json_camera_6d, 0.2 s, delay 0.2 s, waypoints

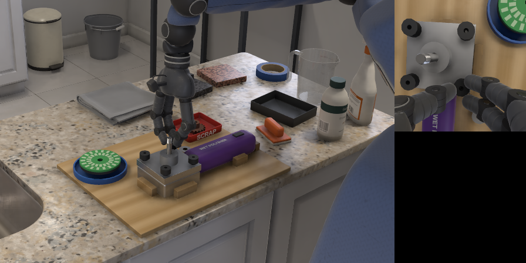R -58 13 1599, -6 94 34, -65 -29 70, 8, tips 0 -17 176, 15 15 178, -15 14 178. Base. Camera 1784, 4 -88 -47
{"arm": {"position": [-0.058, 0.013, 1.599], "rotation": [-0.756, 0.179, -0.630, -0.652, -0.293, 0.699], "gripper": 0.008, "thumb": [0.000, -0.017, 0.176], "index": [0.015, 0.015, 0.178], "middle": [-0.015, 0.014, 0.178]}, "base": [0.000, 0.000, 0.000]}

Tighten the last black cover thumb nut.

{"arm": {"position": [-0.057, 0.006, 1.598], "rotation": [-0.263, 0.311, -0.913, -0.963, -0.144, 0.229], "gripper": 0.008, "thumb": [0.000, -0.017, 0.177], "index": [0.015, 0.014, 0.178], "middle": [-0.015, 0.015, 0.179]}, "base": [0.000, 0.000, 0.000]}
